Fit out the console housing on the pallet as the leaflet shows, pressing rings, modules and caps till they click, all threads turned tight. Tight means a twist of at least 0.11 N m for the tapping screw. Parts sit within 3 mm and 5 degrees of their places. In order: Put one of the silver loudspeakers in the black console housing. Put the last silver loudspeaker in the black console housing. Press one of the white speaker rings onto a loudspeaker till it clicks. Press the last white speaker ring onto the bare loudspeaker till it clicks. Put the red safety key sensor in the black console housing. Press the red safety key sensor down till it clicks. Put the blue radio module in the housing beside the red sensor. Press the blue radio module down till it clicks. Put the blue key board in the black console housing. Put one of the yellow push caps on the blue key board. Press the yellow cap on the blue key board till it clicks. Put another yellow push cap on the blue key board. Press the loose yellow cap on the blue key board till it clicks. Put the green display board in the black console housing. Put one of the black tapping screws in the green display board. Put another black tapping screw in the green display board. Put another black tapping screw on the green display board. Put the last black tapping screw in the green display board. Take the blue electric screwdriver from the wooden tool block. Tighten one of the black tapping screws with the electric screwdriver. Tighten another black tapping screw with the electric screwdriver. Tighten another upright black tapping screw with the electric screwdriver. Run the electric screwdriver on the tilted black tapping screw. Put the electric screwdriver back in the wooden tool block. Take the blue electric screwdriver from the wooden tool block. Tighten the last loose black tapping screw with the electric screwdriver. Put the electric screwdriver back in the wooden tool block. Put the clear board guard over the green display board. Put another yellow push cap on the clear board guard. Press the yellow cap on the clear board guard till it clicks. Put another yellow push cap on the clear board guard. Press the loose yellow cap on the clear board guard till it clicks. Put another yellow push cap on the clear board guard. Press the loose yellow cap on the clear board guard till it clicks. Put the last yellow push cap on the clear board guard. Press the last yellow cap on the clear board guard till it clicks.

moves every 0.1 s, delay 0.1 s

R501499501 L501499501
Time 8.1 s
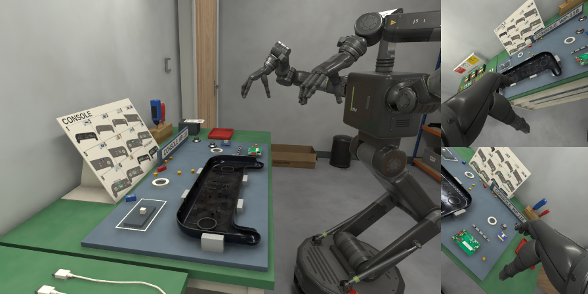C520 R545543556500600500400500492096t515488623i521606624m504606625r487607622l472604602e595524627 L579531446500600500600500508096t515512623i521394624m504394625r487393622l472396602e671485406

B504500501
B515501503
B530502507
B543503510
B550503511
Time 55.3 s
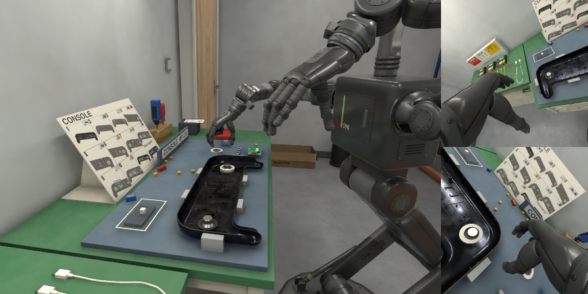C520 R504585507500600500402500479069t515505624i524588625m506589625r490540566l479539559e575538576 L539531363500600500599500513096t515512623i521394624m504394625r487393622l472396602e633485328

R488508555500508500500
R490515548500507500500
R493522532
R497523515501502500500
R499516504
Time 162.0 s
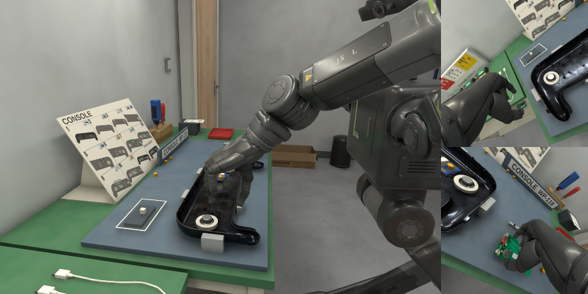C520 R541599524501600500402501517037t515511625i515583626m506544574r490540566l478539560e633535557 L506568361500600500598500483025t515481625i515426626m507456574r490460566l479461560e580483307

Ri499496500
R500500500t500508499i500495499m500500499r500500499l501501499
Rm500500498r500501498l501501498
Rt500511499i501494499m500500497r500500497l501500497
Rt500510500i501492499m500500497r500500497l500500497
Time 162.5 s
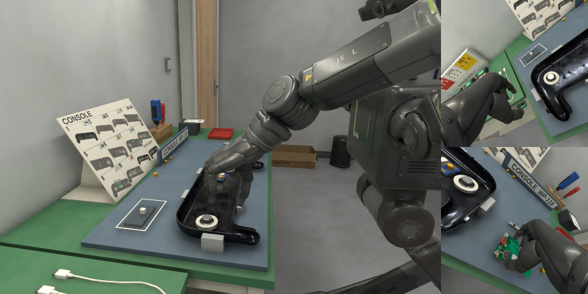C520 R541599524501600500402501517033t515512624i515578625m506544573r490540565l479539559e633535557 L506568361500600500598500483025t515481625i515426626m507456574r490460566l479461560e580483307

Rt501508500m500500497
Rt501509499i501493499r499501498
R499499500t501510499i501492499m500500498l500501499
R499489499t500512499i500491499r500501498l500501498
R498477495t501513499i501490499m500500498
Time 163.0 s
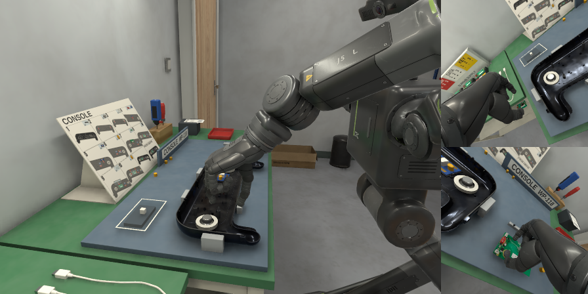C520 R541599524501600500402501517028t515516624i516574625m506544569r490541561l478540556e633535557 L506568361500600500598500483025t515481625i515426626m507456574r490460566l479461560e580483307

R493466483t500513498i501488498r500501498
R488464470t501514498i502486498m500500498l500500499
R482475458t501515497i502485497e454486501
R479490451t501516497i502484497m500501498r500500499l500500499
R477498447t501517497i501482496r500501498l500501498
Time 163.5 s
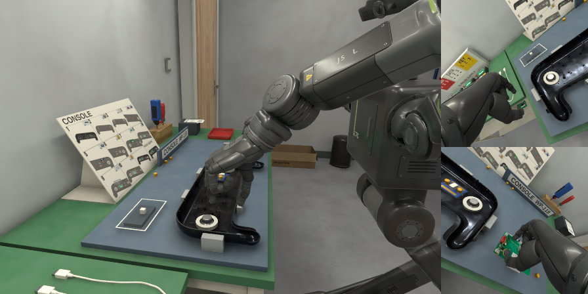C520 R537586513501600500402501517027t515518625i516575626m506544566r490542559l478541554e624533557 L507568361500600500598500483025t515481625i515426626m507456574r490460566l479461560e580483307

R478500445
R478499447t501519496i502480495m500500498e435488480
R478499447
R478499447
R479500446
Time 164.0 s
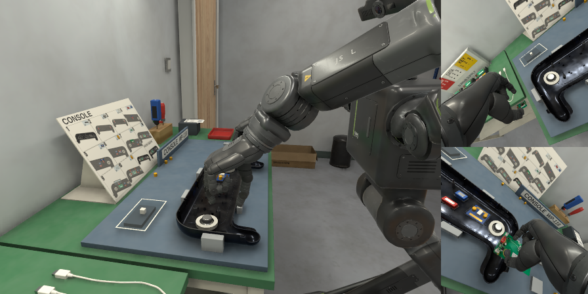C520 R526586487501600500402501518027t515518625i515575626m506545564r490543557l478542552e592526550 L506568361500600500598500483025t515481625i515426626m507456574r490460566l479461560e580483307

R479500447
R479499447r500500499l500500499
R479499447e455496456
R479499447e459496452
R479499447
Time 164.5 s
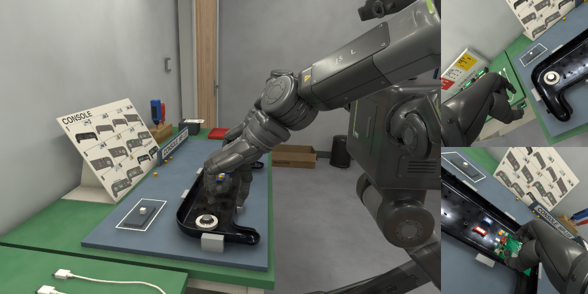C520 R515586460501600500402501517027t515518625i516575626m506545563r490543556l478542551e565525530 L506568361500600500598500483025t515481625i515426626m507456574r490460566l479461560e580483307

R479499447
R479500448
R479499448500500501500
R479499448
R480501449
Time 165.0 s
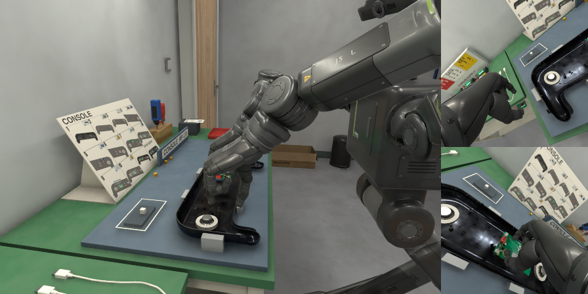C520 R504586433501600500402501518027t515518625i516575626m506545563r490543556l478542551e550525505 L506568360500600500598500483025t515481625i515426626m507456574r490460566l479461560e580483307

R483512456
R486524465
R492529480
R497525492
R500515500
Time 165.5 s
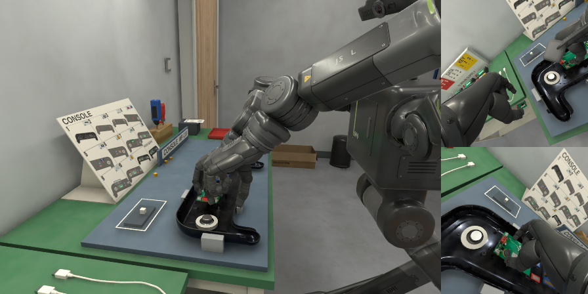C520 R495594413501600501402501517027t515518625i516575626m506545563r490543556l478542551e544531483 L506568360500600500598500483025t515481625i515426626m507456574r490460566l479461560e580483307

hold
hold
hold
hold
hold
hold
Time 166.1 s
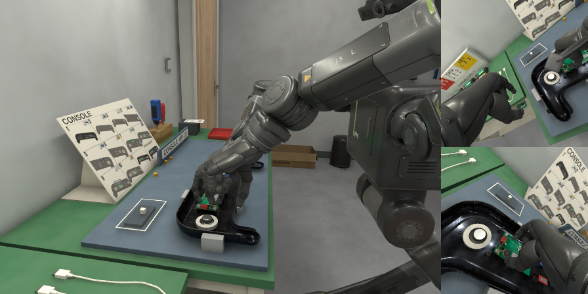C520 R495598412500600500402500517027t515518625i516575626m506545563r490543556l478542551e544533482 L506568360500600500598500483025t515481625i515426626m507456574r490460566l479461560e580483307

R502498502
R503498502
hold
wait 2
R502499501501496502500
R503500500502493504500
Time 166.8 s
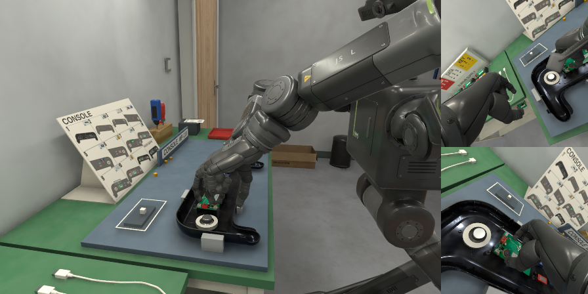C520 R495598413500600500401500517027t515518625i516575626m506545563r490543556l478542551e544533483 L506568360500600500598500483025t515481625i515426626m507456574r490460566l479461560e580483307

R503501500502494503500
R502501500
R501501501
R501501501
R502500500
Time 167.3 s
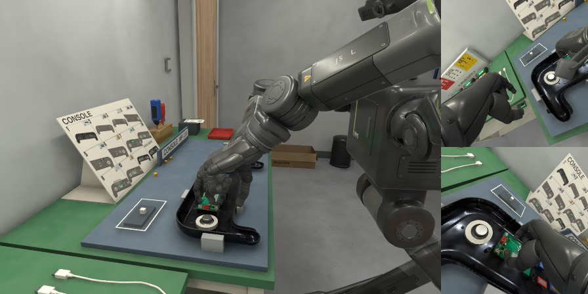C520 R496599413497600502401497511027t515518625i516575626m506545563r490543556l478542551e544533484 L506568360500600500598500483025t515481625i515426626m507456574r490460566l479461560e580483307

R503499498
R504499497
R503499498
hold
hold
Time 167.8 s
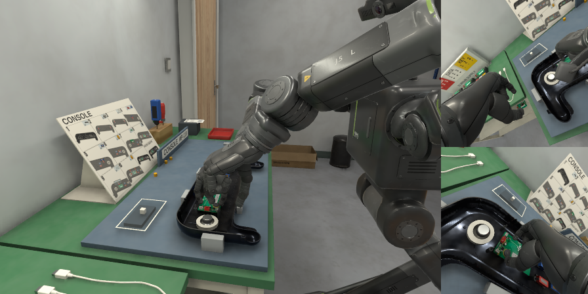C520 R496599412497600502401497511027t515518625i516575626m506545563r490543556l478542551e544533483 L506568360500600500598500483025t515481625i515426626m507456574r490460566l479461560e580483307

R501499501499500499500
R500499502498500497500
R500500502
R500500502
R501500502499500500500
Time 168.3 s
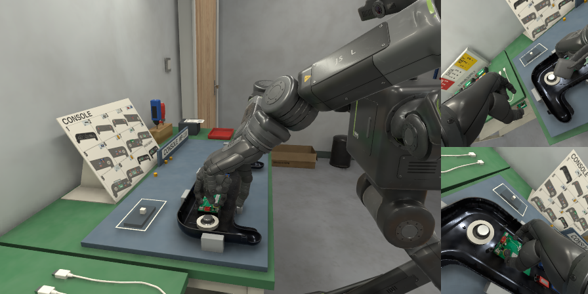C520 R496600412500600501401500511027t515518625i516575626m506545563r490543556l478542551e544533484 L506568360500600500598500483025t515481625i515426626m507456574r490460566l479461560e580483307

hold
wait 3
R500499501
R500499501500499501500
R500499501t501514497i501486497m500500502r500500502l501500501
Rt500503499i500498499m500500506r500499504l501499503
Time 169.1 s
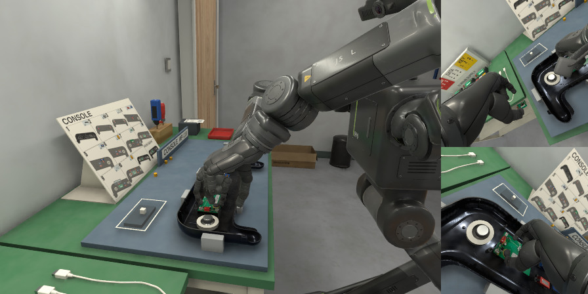C520 R496600412500600500401500510027t515517625i516575625m506545563r490543556l478542551e544534484 L506568360500600500598500483025t515481625i515426626m507456574r490460566l479461560e580483307

Rt499496500i499506500m500501508r500499506l501497506
Rt499495500i499507500m500500506r500499504l501498507
Rt499495500i499507500m500499505
Rt500496500i500502500r500500502
Rt500497500m500499502l500500501
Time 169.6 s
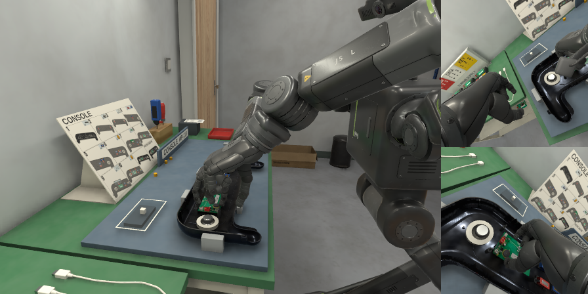C520 R496600412499600500400499510034t515513624i515581625m506544572r490541562l479539558e544534484 L506568360500600500598500483025t515481625i515426626m507456574r490460566l479461560e580483307

R501497501t500503500i500497500m500500501r500499503
R502488502t500511500i500492500
R503478506t500512500i500488500
R506475520t500511500i500488500
R510479537500501500500t500510500i500488500
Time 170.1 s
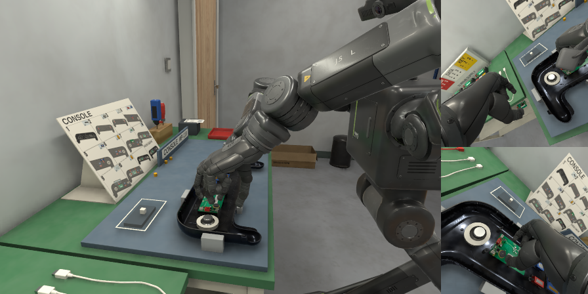C520 R496595414499600500400499510021t515521624i515572625m506544574r490540565l479539559e544531486 L506568360500600500598500483025t515481625i515426626m507456574r490460566l479461560e580483307

R512486549t500509500i500495500
R514493555500501500500t500503500i500495500
R514498556t500501500i500499500
R514498555501501500500t500504499i501493499m500500499
R514498555501501500500t500501500i500499500m500500501
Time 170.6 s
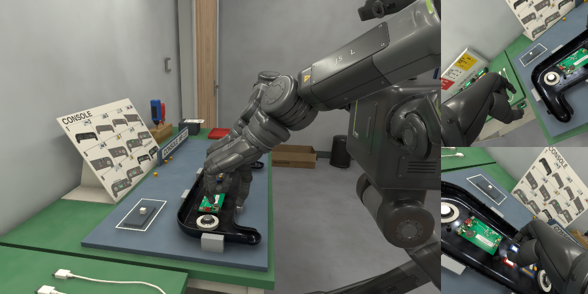C520 R502590439498600500401498511009t515530624i515563626m506544574r490540566l479539559e551526508 L506568361500600500598500483025t515481625i515426626m507456574r490460566l479461560e580483307

R515498555500501500500t501504499i501495499m500500499
R515498556500501500500t500500501i500502500m500500501
R515498557500501500500
R514498556
R514498555500501500500
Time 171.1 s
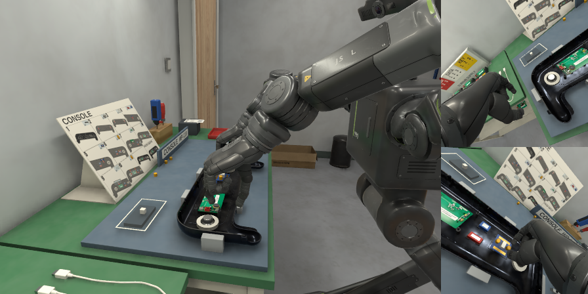C520 R509589466498600500401498513006t515532625i516561625m506544575r490540566l479539559e567526532 L506568361500600500598500483025t515481625i515426626m507456574r490460566l479461560e580483307

R514498556t500500499
R514498556501501500500
R514498556501501500500
R514498556500502500500
R514499555e550503520
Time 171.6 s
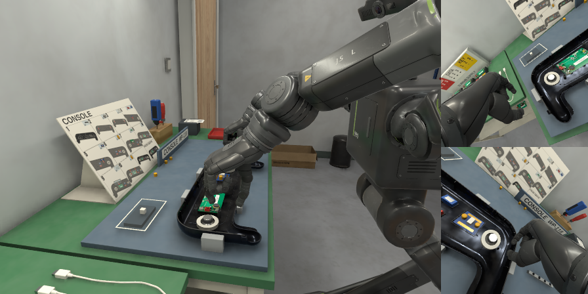C520 R517589497498600501401498515006t515532624i516562625m506544575r490540566l479539559e595528551 L506568361500600500598500483025t515481625i515426626m507456574r490460566l479461560e580483307

R514498556500501501500e549503515
R513498554
R512500550500501501500
R508508535
R504514519
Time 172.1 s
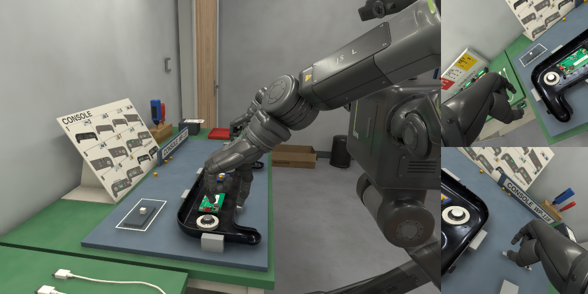C520 R523589522496600500401496516006t515532624i516562625m506544575r490540566l479539559e617531557 L506568361500600500598500483025t515481625i515426626m507456574r490460566l479461560e580483307

R501512506
R500505501
hold
hold
hold
hold
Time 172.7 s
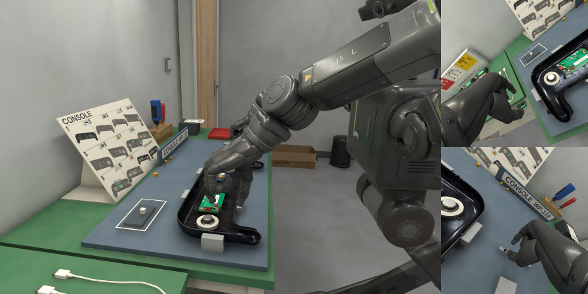C520 R523593523496600500401496517006t515532624i516562625m506544575r490540566l479539559e617532557 L506568361500600500598500483025t515481625i515426626m507456574r490460566l479461560e580483307

hold
R499499498
hold
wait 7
R500506500
R501513500501501499500
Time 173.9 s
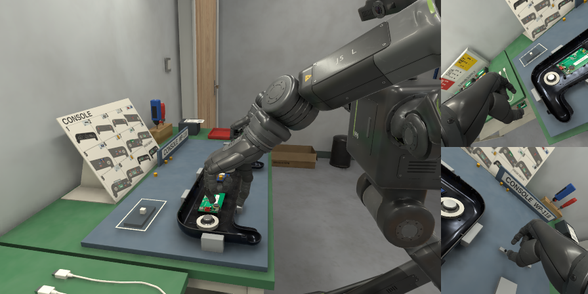C520 R523593523496600500401496516006t515532624i516562625m506544575r490540566l479539559e617532557 L506568361500600500598500483025t515481625i515426626m507456574r490460566l479461560e580483307

R501517500
R501516500
R501512500
R501506500
R500502500
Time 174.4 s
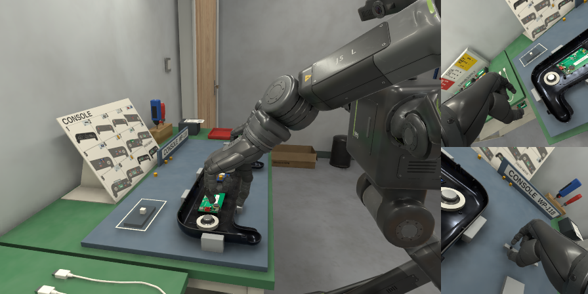C520 R523600523498600501402497517006t515532624i516562625m506544575r490540566l479539559e615533557 L506568361500600500598500483025t515481625i515426626m507456574r490460566l479461560e580483307

hold
hold
R500499500
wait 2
Rt500504500i500497500
hold
Ri500496500
Rt500503500i500496500
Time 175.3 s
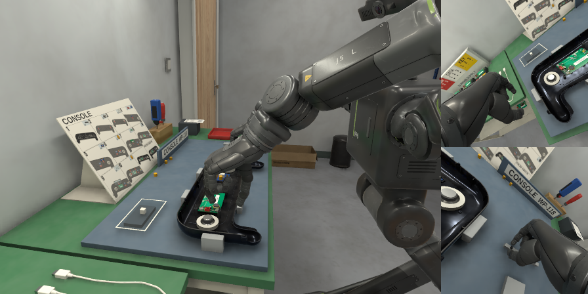C520 R523601523497600501402497517002t515534624i516560625m506544575r490540566l479539559e615533557 L506568361500600500598500483025t515481625i515426626m507456574r490460566l479461560e580483307

Rt500503500
Rt500503500i501496500
Rt499500500i500499500m500500499
Rl500500499
Rt500500499m500500498r500500499
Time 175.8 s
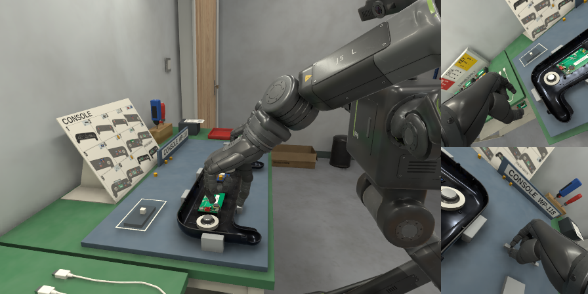C520 R523601523497600501402497517000t515537624i516556626m506544575r490540566l479539559e615533557 L506568361500600500598500483025t515481625i515426626m507456574r490460566l479461560e580483307

Rt501502500i500498500
R500499500
R500497500
R500496500
R500495500
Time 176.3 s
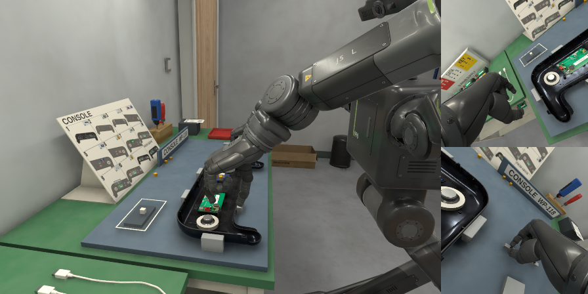C520 R523600523497600501402497517000t515537625i516556626m506544573r490540565l478539558e615533557 L506568361500600500598500483025t515481625i515426626m507456574r490460566l479461560e580483307

R500496500
hold
Ri500498499
R500499499
hold
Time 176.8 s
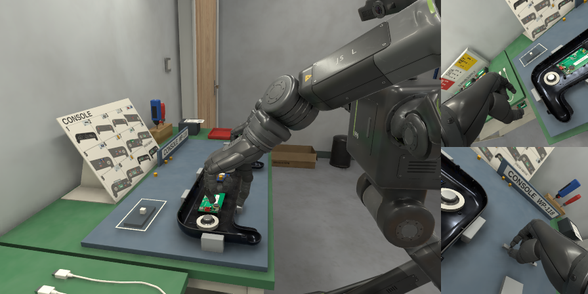C520 R523599523497600501402497517000t515537625i516556626m506544573r490540565l478539558e616533557 L506568361500600500598500483025t515481625i515426626m507456574r490460566l479461560e580483307

hold
R500501500
R500503500
R500503500
R500502500i500499500
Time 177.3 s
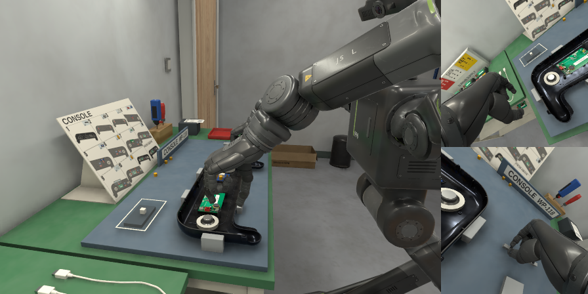C520 R523600523497600501402497517000t515536625i516556626m506544573r490540565l478539558e616533557 L506568361500600500598500483025t515481625i515426626m507456574r490460566l479461560e580483307

Rt500501500
Rt500499500i500501500
Rt500498500
Rt500498500i500502500
Rt500497500i499503500
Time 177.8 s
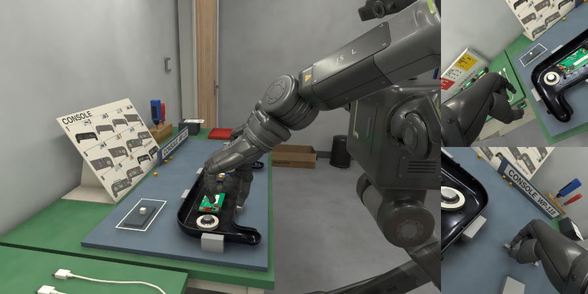C520 R523600523497600501402497517000t515535625i516557626m506544573r490540565l478539558e615533557 L506568361500600500598500483025t515481625i515426626m507456574r490460566l479461560e580483307

Rt500496500i499505500m500500501
Rt500497500r500500501l500500501
hold
hold
hold
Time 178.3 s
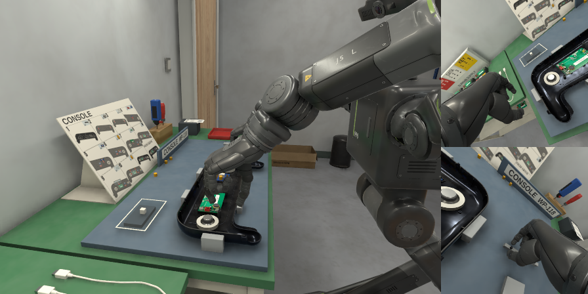C520 R523600523497600501402497517006t515531625i515561626m506544574r490540566l478539559e615533557 L506568361500600500598500483025t515481625i515426626m507456574r490460566l479461560e580483307

R500498500t500501500
R500497500
hold
hold
R500499499
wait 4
R500501500
R500502500
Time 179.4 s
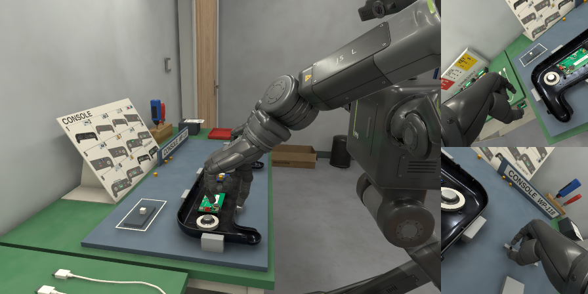C520 R523600523497600501402497517005t515532625i515561626m506544574r490540566l478539559e616533557 L506568361500600500598500483025t515481625i515426626m507456574r490460566l479461560e580483307

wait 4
R500500500
hold
hold
hold
Rt500507500i501494500
hold
Rt500507500i501493500
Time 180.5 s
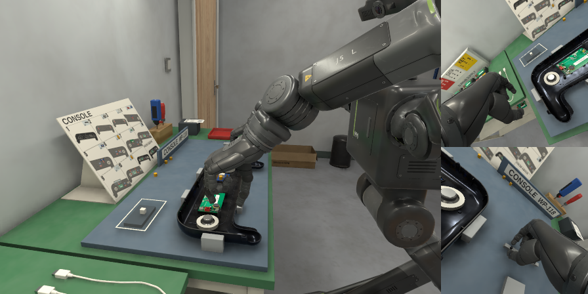C520 R523601523497600501402497517004t515533625i515560626m506544574r490540566l478539559e615534557 L506568361500600500598500483025t515481625i515426626m507456574r490460566l479461560e580483307

Rt500501499i501493499m500500501
Rt500503499i500497499m499500500
Rm500500499r500500499l501500499
R501499499i500499499
R501497499
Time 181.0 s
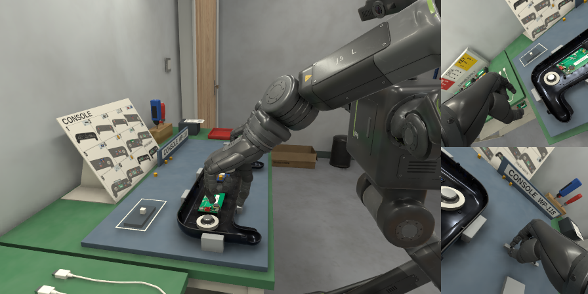C520 R523601523497600501402497517000t515537625i516555626m506544574r490540565l478539559e615533557 L506568361500600500598500483025t515481625i515426626m507456574r490460566l479461560e580483307

R500496500m500500499
R500495500
R500496500
hold
hold
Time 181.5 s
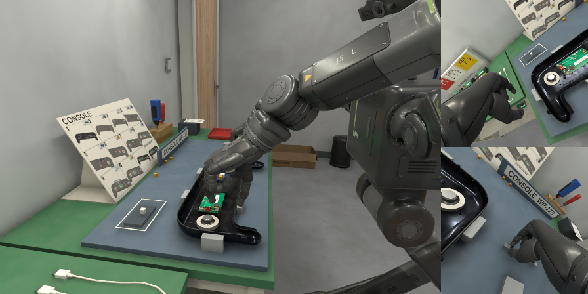C520 R523599523497600501402497517000t515537625i516556626m506544572r490540565l479539558e616533557 L506568361500600500598500483025t515481625i515426626m507456574r490460566l479461560e580483307

hold
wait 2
R500497500
R500494499
R499485497
R498476492
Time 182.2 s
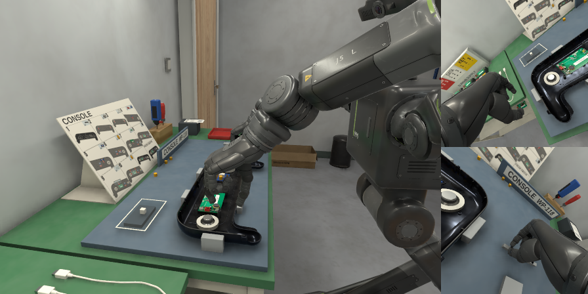C520 R523598523497600501402497517000t515537625i516556626m506544572r490540565l479539558e616533557 L506568361500600500598500483025t515481625i515426626m507456574r490460566l479461560e580483307

R494469480500501500500
R490468467e475485496
R487479455500502500500
R485491448500503500500
R484499444500503499500
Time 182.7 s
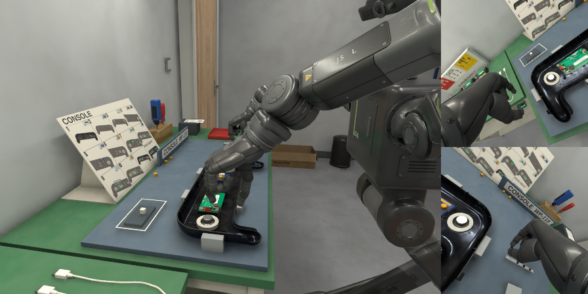C520 R520586511497600501402497519000t515537625i516556626m506544572r490540565l479539558e607528555 L506568361500600500598500483025t515481625i515426626m507456574r490460566l479461560e580483307

R484500444500503499500
R484500443500503500500e443491470
R484500443500503500500e445492466
R484499444500503501500e449492463
R485500445
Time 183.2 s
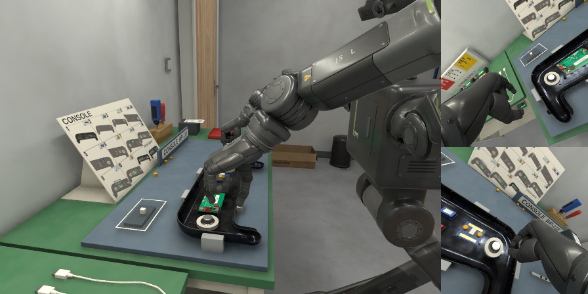C520 R511586483498600502403498524000t515537625i516556626m506544572r490540565l479539558e580524542 L506568361500600500598500483025t515481625i515426626m507456574r490460566l479461560e580483307

R484499445500503500500
R484499444499503500500
R485499445499503500500
R485500445500502501500
R485500445500503500500
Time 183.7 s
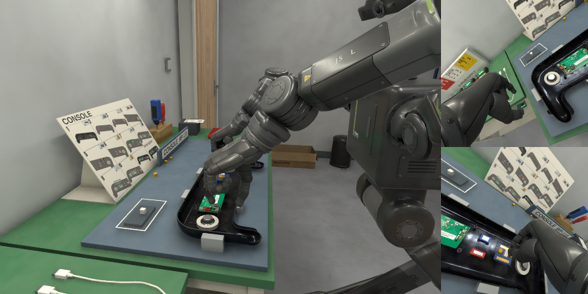C520 R502586453498600501405498530000t515537625i516556626m506544572r490540565l479539558e555524515 L506568360500600500598500483025t515481625i515426626m507456574r490460566l479461560e580483307

R485501446500503500500
R487510452
R490522460500502501500
R494527477
R498524490
